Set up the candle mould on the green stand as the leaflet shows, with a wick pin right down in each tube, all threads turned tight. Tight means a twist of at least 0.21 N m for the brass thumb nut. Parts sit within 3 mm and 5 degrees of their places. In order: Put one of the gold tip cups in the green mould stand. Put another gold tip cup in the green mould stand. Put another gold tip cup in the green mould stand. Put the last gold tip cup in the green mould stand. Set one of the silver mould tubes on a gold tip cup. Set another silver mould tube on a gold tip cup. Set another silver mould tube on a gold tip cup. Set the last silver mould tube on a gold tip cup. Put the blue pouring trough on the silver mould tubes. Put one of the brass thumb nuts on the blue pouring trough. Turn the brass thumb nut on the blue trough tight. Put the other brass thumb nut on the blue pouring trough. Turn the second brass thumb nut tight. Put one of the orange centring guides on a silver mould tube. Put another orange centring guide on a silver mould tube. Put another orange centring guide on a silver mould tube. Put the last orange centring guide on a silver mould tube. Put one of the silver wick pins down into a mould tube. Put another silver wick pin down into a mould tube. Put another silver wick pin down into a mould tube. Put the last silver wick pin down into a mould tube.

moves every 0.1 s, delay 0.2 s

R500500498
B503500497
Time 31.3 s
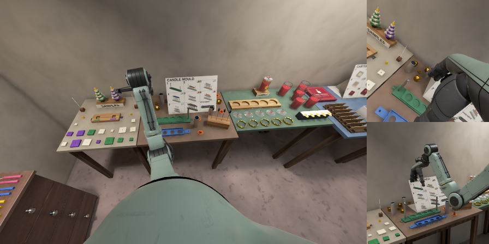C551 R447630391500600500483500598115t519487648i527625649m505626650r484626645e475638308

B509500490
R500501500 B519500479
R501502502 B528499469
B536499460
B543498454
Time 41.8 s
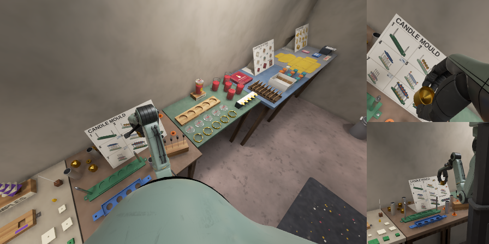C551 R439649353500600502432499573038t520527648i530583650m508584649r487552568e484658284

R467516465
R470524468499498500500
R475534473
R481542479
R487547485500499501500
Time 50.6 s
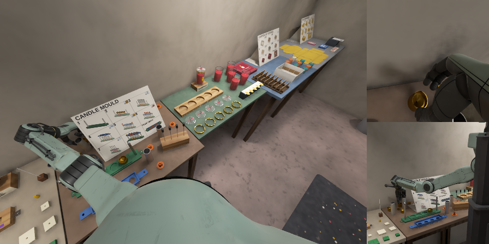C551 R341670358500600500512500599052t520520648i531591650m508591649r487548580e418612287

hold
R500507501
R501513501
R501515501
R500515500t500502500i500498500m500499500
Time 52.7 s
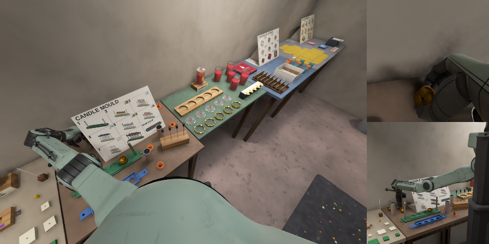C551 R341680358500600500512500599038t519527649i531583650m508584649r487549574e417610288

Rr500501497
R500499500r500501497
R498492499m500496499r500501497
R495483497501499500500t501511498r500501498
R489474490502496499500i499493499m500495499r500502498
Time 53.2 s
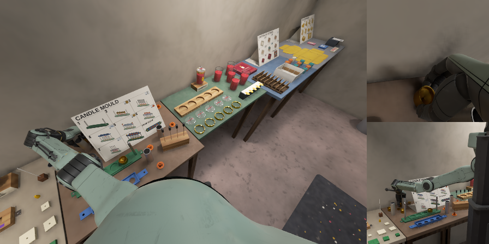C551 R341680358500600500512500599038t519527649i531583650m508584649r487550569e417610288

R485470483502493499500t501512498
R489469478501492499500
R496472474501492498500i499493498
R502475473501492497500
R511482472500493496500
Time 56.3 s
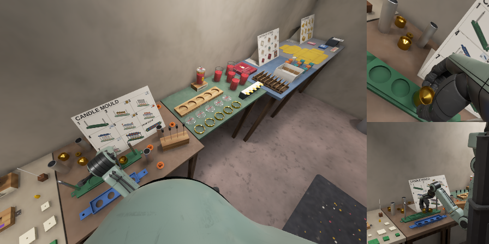C551 R403675318500600500438500579037t519527649i531583650m508584650r487552567e484665255

R501504500
hold
R500501500
hold
R500501500t501510498i499494499
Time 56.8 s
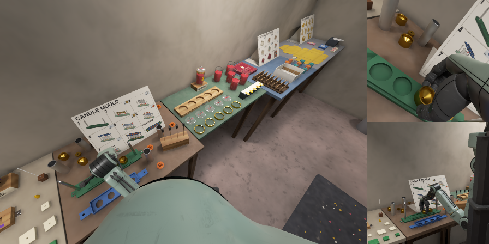C551 R403677318500600500439500579038t519526649i531583650m508584649r487552567e485665255

Rt500504499i500498499m500498499
R500500500t500499500i500501500m500501500
hold
Ri500501500m500501500
Rt500499500i500501500m500501500
Rt500498500i500502500m500503500
Rt500494500i500507500m500506500r500499502
Rm500506500r500498506
Rt500497500r500499507
Rr500499506
R500496500r500499506
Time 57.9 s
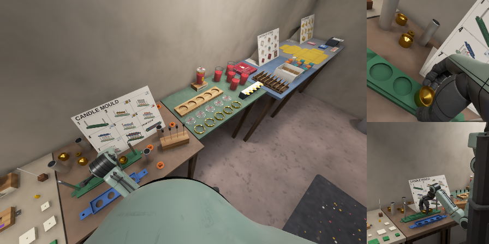C551 R403677318500600500438500579052t519520649i531591650m508591650r487551571e485665255

R500489500r500498505
R498482499500499500500r500498504
R493477497500497500500r500499502
R484479494500494500500
R473486490500488500500
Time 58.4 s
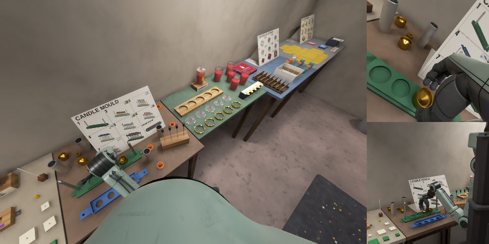C551 R403673318500600500438500578053t519520649i531592650m508592650r487549579e482665256

R467493487500484500500
R466497487500483500500
R467499489499483500500
R468500493499483501500
R468500499500483501500
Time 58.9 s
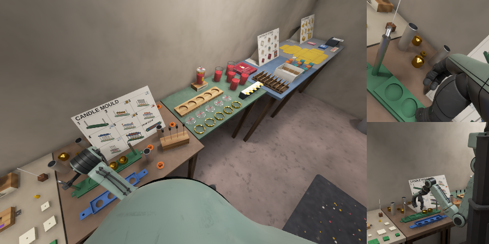C551 R387666312501600501420500560053t519520649i531592650m508592650r487548579e470661262

R469500505500483501500
R470500511500482501500
R470500517500482501500
R471500522499483501500
R472500524499483501500
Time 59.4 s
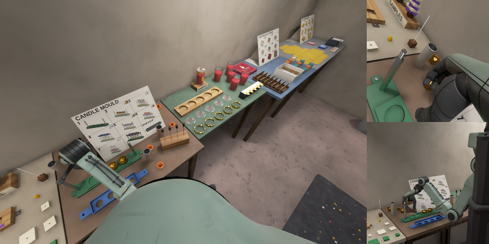C551 R370666314501600501405501530053t519520649i531592650m508592650r487548579e458655271

R474501524500484501500
R478504521500487501500
R484508515500491501500
R493512507
R499512502
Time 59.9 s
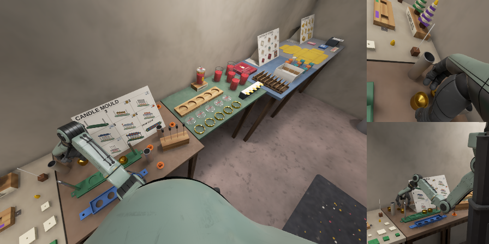C551 R356667325501600500400501501053t519520649i531592650m508592650r487548579e448645283

R501506500501500501500
hold
hold
R500507500
R501513501
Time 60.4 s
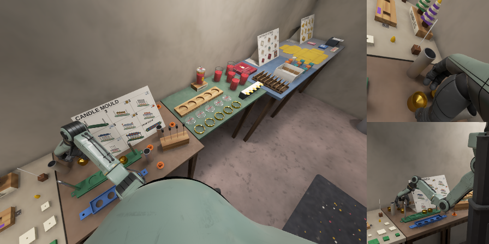C551 R355671326500600500400500499053t519520649i531592650m508592650r487548579e448645283

R501516500
R500515500t501502500i500499500m500499500
R500513500t501505500i500495500m500495500
R501510500
R501506500t500505500i500495500m500495500
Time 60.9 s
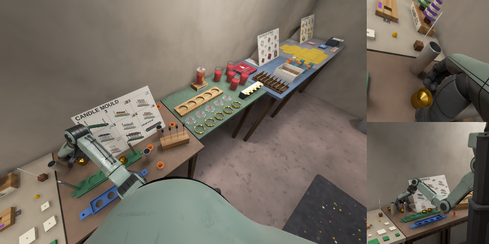C551 R355677326500600500400500499053t519520649i531592650m508592650r487548579e450647282

Rt500504500i500496500m500495500
Rt500504500i500496500m500495500
Rt500499500i499500500m499500500
Rt500505499i499499500m500499499
Rt500510498i499497499m500497499r500500497
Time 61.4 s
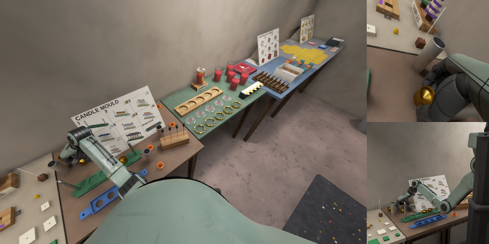C551 R355680326500600500400500499041t520525649i531585650m508585650r487548579e451647281

Rt501513498i500494499m500495499r500500496
hold
Rt501512498i500493499m500493498r500500497
Ri499493499r500500497
R500498500r500500497
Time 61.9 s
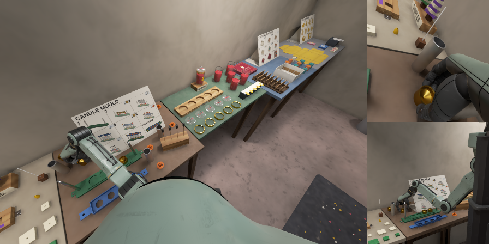C551 R355680326500600500400500499038t520528649i531585650m508585650r487548576e451648281

R501492500r500501497
R504484498500502500500r500501497
R512479494500507500500
R521478490500512500500r500501497
R526480489500515500500
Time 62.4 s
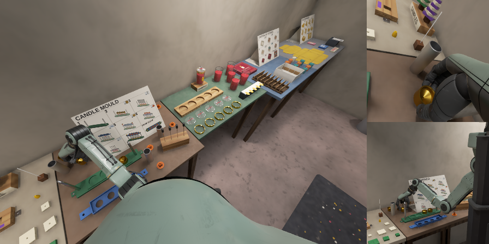C551 R358674325500600500400500504038t520527649i531584650m508584650r487549570e452649280

R527484488499517500500
R524491489499518500500r500502499
R521496490500518499500
R520499491500517499500
R520500491500517499500
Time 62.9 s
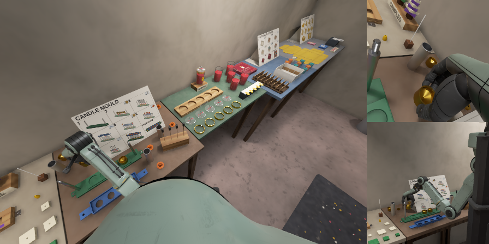C551 R370667320499600500405499532038t520527649i531584650m508584650r487551568e459655273

R521501491500518499500
R521501490500518499500
R523504489500518499500
R525507488500517499500
R525508489500515499500
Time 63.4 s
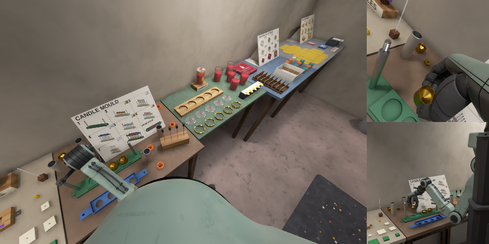C551 R381667315499600500422499562038t520527649i531584650m508584650r487552568e467660264

R523510490500513499500
R515512493500509499500
R506512496
R502508499
hold
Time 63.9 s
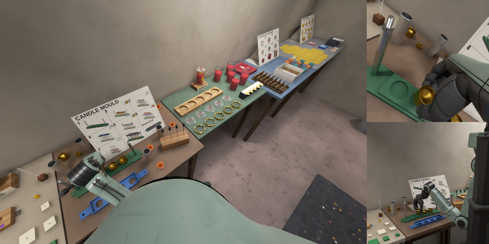C551 R392673310500600501438499579038t520527649i531584650m508584650r487552568e478664255

R500500500
hold
R500500500
R500503500
R500507499
R500508499
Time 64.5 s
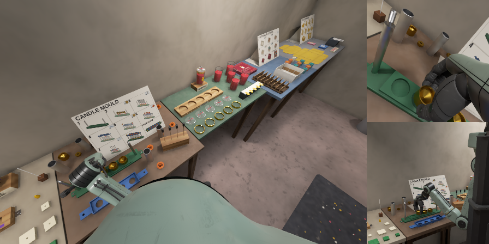C551 R392675310500600501438500579038t520527649i531584650m508584650r487552568e478664255

R500506500
R500503500
hold
hold
Rt500506499i500497499m500497499
R500500500t500499500i500499500m500499500
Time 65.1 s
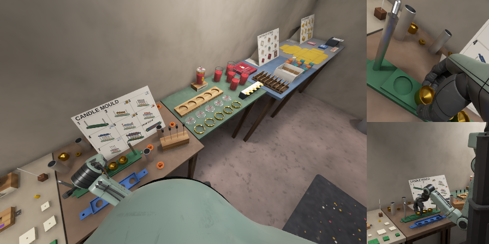C551 R392677309500600500438500579040t519526649i531585650m508585650r487552568e480665254

Ri500501500m500501500
hold
Rt501500500i500501500m500501500
Rt500499500i500502500m500502500
Rt500495500i500505500m500506500r500500501
Rt500494500i500506500r500498505
Rt500496500i500504500r500497508
Rt500499500r500497508
R500496500r500499506
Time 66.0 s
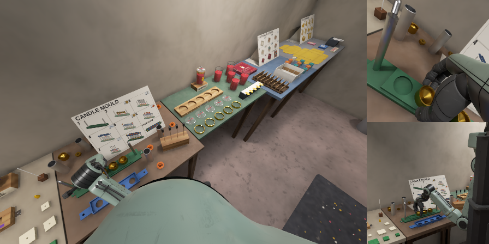C551 R392677309500600500438500579052t519520649i531591650m508591650r487550572e480665254

R500489500r500500504
R499481501
R495475502
R487471504
R476469508499499500500
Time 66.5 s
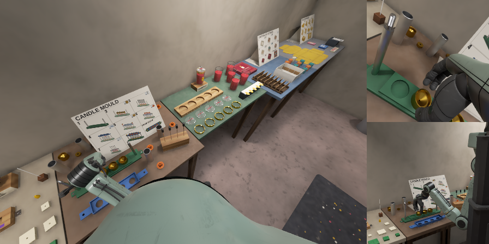C551 R392671310500600501438500579052t519520649i531592650m508592650r487549579e477664256

R468469512
R462471514500498500500r500499501
R459475514
R457482514500498500500
R454489515500497501500
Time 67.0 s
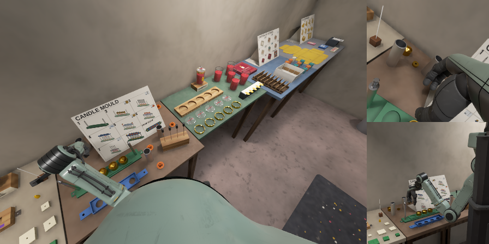C551 R374654316500600500436500577052t519520649i531592650m508592650r487548580e453654267

R453495516501497501500
R452499516501497501500
R452500516500497501500
R453502516500497501500
R454505516501497502500
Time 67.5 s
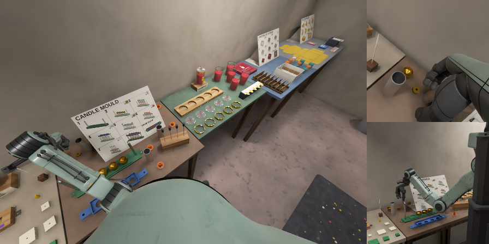C551 R348651325502600499432502573052t519521649i531592650m508592650r487548580e436640275

R457511515501497502500
R462522513
R470531511501499502500
R481536507
R491533503
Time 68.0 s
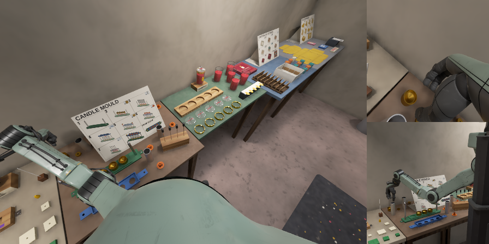C551 R327658332502600499429502571052t519521649i531592650m508592650r487548580e425628279

R497525501
R499516500
R500508500
hold
hold
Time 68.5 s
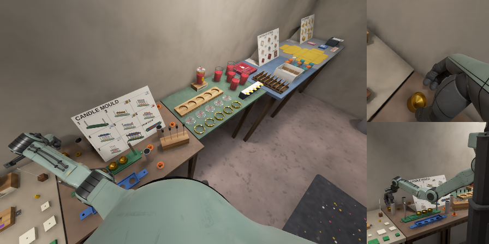C551 R323671333500600500429500570052t519521649i531592650m508592650r487548580e424627279

hold
R501506500
R501513500
R501516500
R501514500t500502500i500498500m500498500
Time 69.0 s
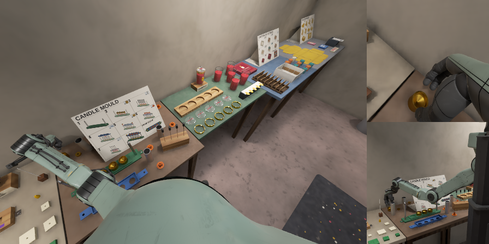C551 R323674333500600500429500570052t519521649i531592650m508592650r487548580e425628279

R501513500t500505500i500494500m500495500
R500510500t500505500
R500505500t500505500i500494500m500495500
Rt500504500i500494500m500495500
R500500500t500504500i500494500m500495500
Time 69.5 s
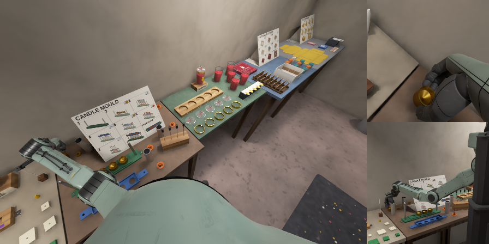C551 R323680333500600500429500570043t520525649i531586650m508587650r487548580e426629279

Rt500499500i499500500m500499500
Rt500505499i499498499m500499499r500500499
Rt501511498i499496499m500497499r500500497
Rt501515497i499493498m500495498r500500496
Rt501513497
Rt501513497i499492498m500494498r500500496
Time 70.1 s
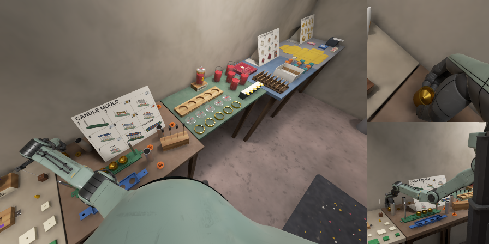C551 R323680333500600500429500570038t519527649i531584650m508584650r487548578e426629279

hold
Rr500500497
R500496500r500501497
R500491500e500492500
R500485500r500501497e500484500
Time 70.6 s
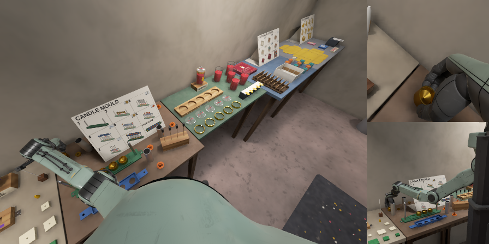C551 R323680333500600500429500570037t519527648i531583650m508584649r487548573e426629279

R500480500e500480500
R501476500r500501497e500480500
R501474500e500479500
R500476500e500479500
R500480500r500502499e500480500
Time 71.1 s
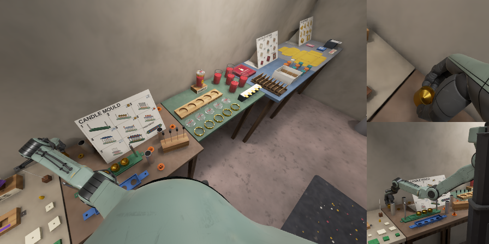C551 R323679333500600500429500570037t519527648i531583650m508584649r487549569e426629279

R500481500e500480500
R500479500e500480500
R500480500e500480500
R500480500e500480500
R500480500e500480500
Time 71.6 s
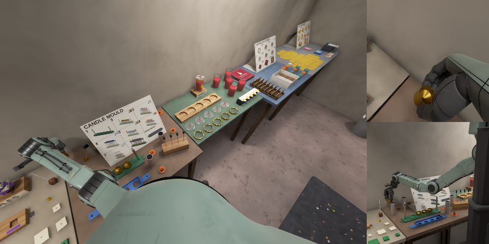C551 R323678333500600500429500570037t519527648i531583650m508584649r487552567e426629279

R500479500e500480500
R500480500e500480500
R500480500e500480500
R501480500e500480500
R501479500e500480500
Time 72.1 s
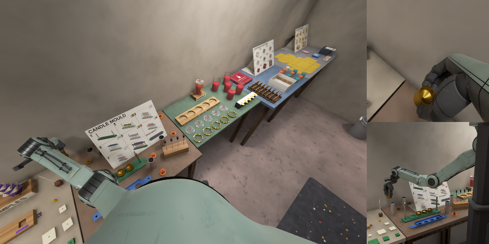C551 R323678333500600500429500570037t519527648i531583650m508584649r487552567e426627279

R500480500e500480500
R500483500e500480500
R500488500e501482500
hold
hold
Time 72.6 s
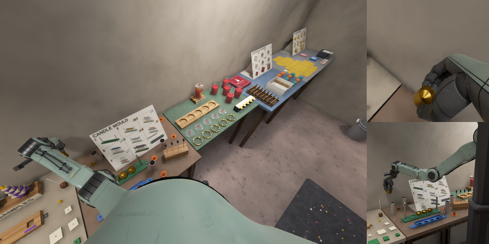C551 R323679333500600500429500570037t519527648i531583650m508584649r487552567e426629279

hold
R500498500
hold
hold
R506501497
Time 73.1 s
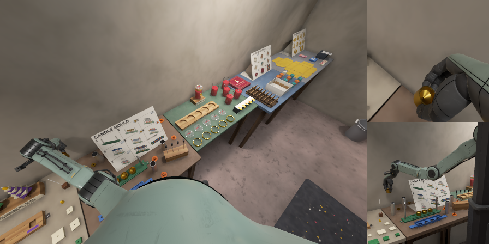C551 R323680333500600500429500570037t519527648i531583650m508584649r487552567e426629279

R512504493
R521509488500501500500
R528511484500502500500
R534515481500502500500
R538517479500502500500
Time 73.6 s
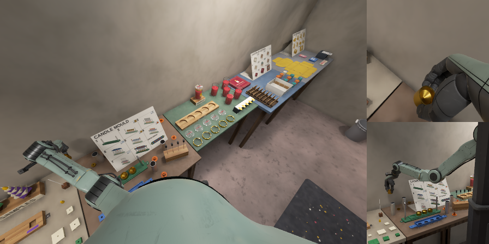C551 R329682330500600500429500571037t519527648i531583650m508584649r487552567e431635276

R540519478500503499500
R540521478499503499500
R538525478499503499500
R536528479500503499500
R536529480500502499500
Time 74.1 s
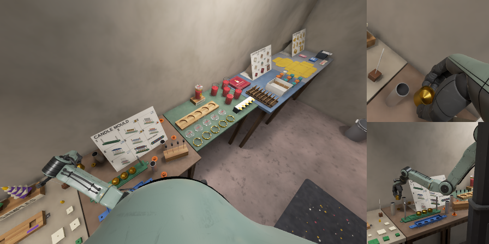C551 R351693318499600500433499575037t519527648i531583650m508584649r487552567e454655264

R536528480499502499500
R537525480500502499500
R538522479500502500500
R534520481500502500500
R528518484500502499500t502513498m499494499
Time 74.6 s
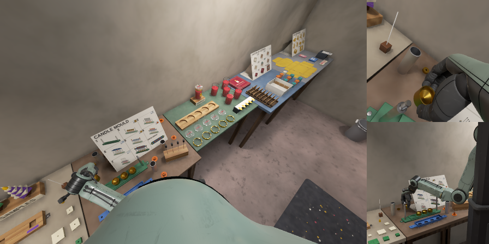C551 R371708307500600501437499577037t519527648i531583650m508584649r487552567e476664254

R517516490499501499500
R507515496
R501509500
R500503500
hold
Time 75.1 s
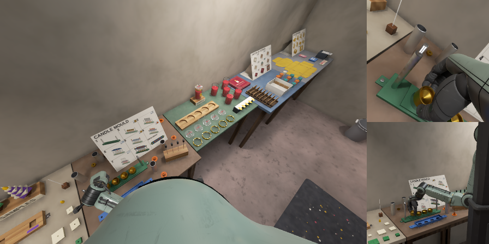C551 R381716301500600500438500579037t520527649i531583650m508584650r487552567e484666250

hold
R500502500501500499500
R499505500502500498500
R499506500
R500506500
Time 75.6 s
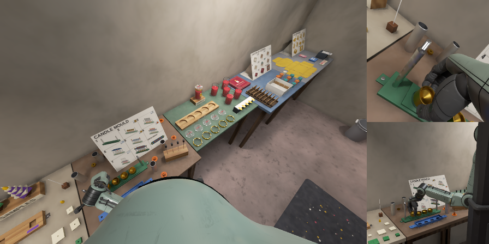C551 R381717301501600500438500579037t520527649i531583650m508584650r487552567e484666250

R501505500
R501504500
hold
R500501500
hold
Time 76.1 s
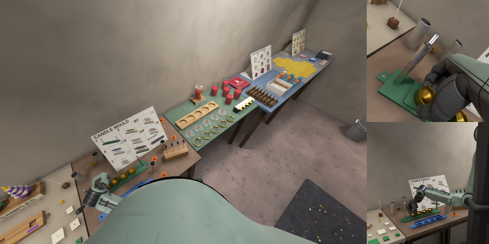C551 R381721301502600502438500579037t520527649i531583650m508583650r487552567e484666250

hold
R500500500t501510498i500495499m500496498
Rt500503500i500498500m500498500
Rt500499500i500501500m500501500
hold
R500500499t500499500i500501500m500501500
Ri500501500m500501500
R500500500t500497500i500503500m500503500
Rt500494500i500507500m500508500r500498503
Rt500495500i500506500m500506500r500497507
Rt500498500r500497508
